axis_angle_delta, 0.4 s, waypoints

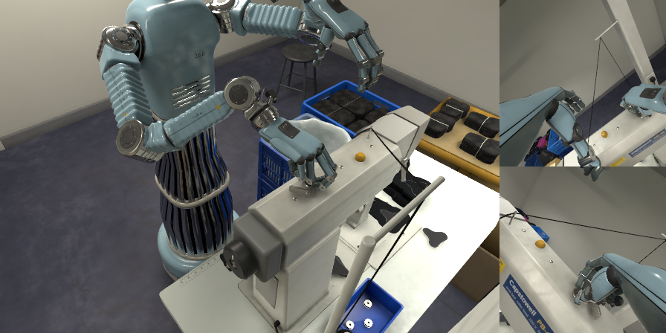R 663 -41 1204, 10 1 -99, 96 26 10, 16, tips 16 73 127, 26 106 127, 7 105 128, -10 63 69, -21 60 61. L 591 97 1391, 0 0 -100, -100 0 0, 108, tips 16 -23 126, 25 -155 127, 7 -155 127, -11 -156 122, -28 -156 103. Camera 993 -500 1777, -55 46 -70, 64 77 0

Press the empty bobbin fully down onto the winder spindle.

right position: 0.0 0.0 0.1; rotation: -0.32 0.95 -0.02 0.1; gripper: 3.4; thumb: 0.0 -1.1 0.0; index: 0.0 1.1 0.0; middle: 0.0 1.0 0.0; ring: 0.0 0.0 0.1; little: 0.0 0.0 0.0
left position: 0.0 0.0 0.0
